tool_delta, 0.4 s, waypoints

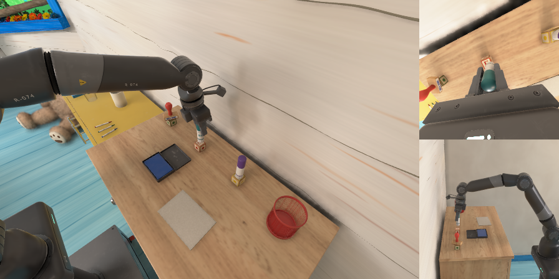R -32 457 483, 15 98 9, 54 0 -84, 24. Camera 569, -1 73 69, 100 1 0

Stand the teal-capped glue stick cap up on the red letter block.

R497489520500500500495
